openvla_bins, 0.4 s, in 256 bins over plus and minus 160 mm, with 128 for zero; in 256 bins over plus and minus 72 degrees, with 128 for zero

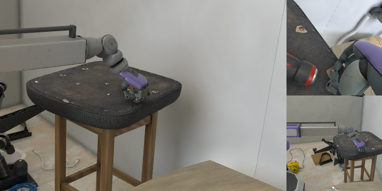R -25 20 1609, -6 88 47, 99 10 -7, 0, tips 18 38 103, 19 57 102, 6 34 80, -8 30 72, -18 31 64. Camera 783, 7 -93 -35

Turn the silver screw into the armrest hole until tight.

128 128 128 131 151 135 0 128 128 128 128 128 128 128 128 128 128 128 128 128 128 128
